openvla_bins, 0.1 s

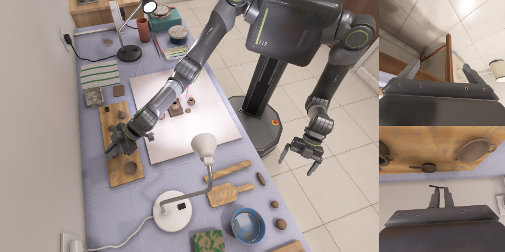R -302 104 798, -73 60 32, 41 77 -49, 11. L 445 172 904, -24 84 48, 89 38 -23, 110. Camera 1558, 1 -55 -84

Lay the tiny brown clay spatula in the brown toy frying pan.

127 127 137 128 133 137 20 128 128 128 128 128 128 255
